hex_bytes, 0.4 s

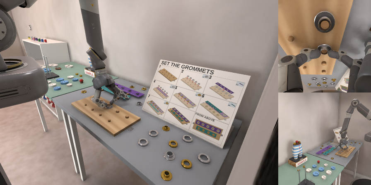R -162 407 723, 19 97 -18, 70 -1 72, 18, tips 0 -22 158, 30 113 166, 0 19 160, -30 115 166. Camera 435, 1 41 91, 100 -1 0

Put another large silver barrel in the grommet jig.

79587A74180383E7E1BA780078680080087B79A80088280080086F79A
